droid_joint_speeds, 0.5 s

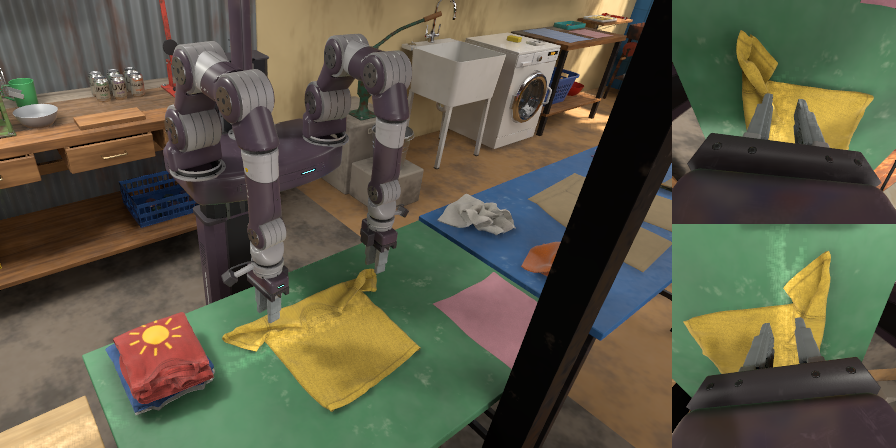R joints -5 23 59 92 -2 6 -88, 347 -167 923, 0 0 -100, -100 -9 0, 32. L joints -6 30 47 101 4 1 -93, 348 159 926, 1 0 -100, 100 -9 1, 32. Torso joints 858. Base. Camera 1072 -572 1709, -65 53 -55, 60 80 6

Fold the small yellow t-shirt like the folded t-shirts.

[-0.15, 0.08, -0.15, -0.17, 0.01, 0.24, 0.27, 0.66, -0.14, 0.06, -0.14, -0.18, -0.11, 0.26, 0.36, 0.66, 0.000, 0.000, 0.000, 0.000]
